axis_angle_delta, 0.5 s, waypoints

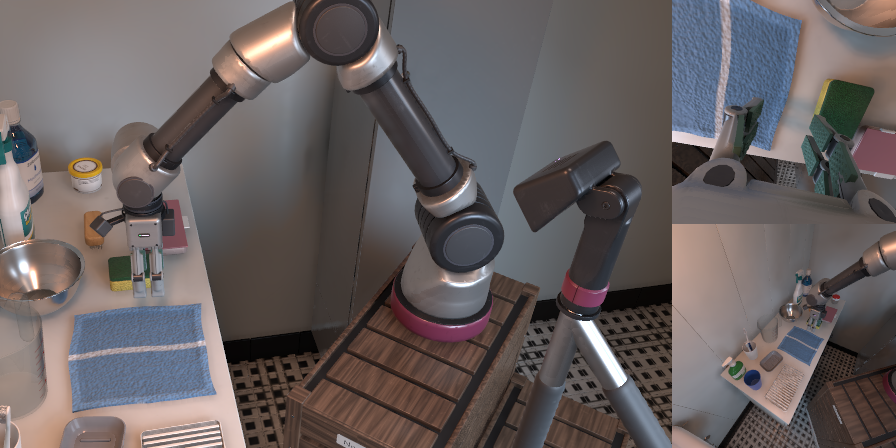R 710 181 896, 0 -1 -100, 64 -76 0, 62. Camera -19 971 1783, 35 -73 -58, -87 -49 9

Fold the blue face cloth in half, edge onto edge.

position: 0.8 2.5 -1.4; rotation: 0.16 0.00 0.99 2.8; gripper: 4.0
